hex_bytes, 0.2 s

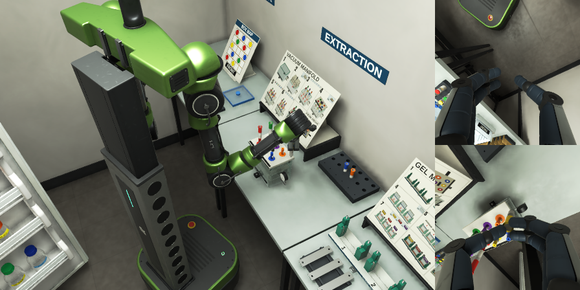R 227 1107 1079, 2 99 12, -5 12 -99, 3, tips 0 -10 129, 12 10 130, -12 10 130. L -495 1202 1508, 13 99 -4, -95 14 27, 22, tips 0 20 146, 12 -19 146, -12 -18 146. Base. Camera 2148, -5 71 70, 100 7 0

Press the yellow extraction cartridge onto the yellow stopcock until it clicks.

6036FC74D8077E66FFFF28007F980E80080C807800800800800800800800800800D2C800800800800800800800800800800800800
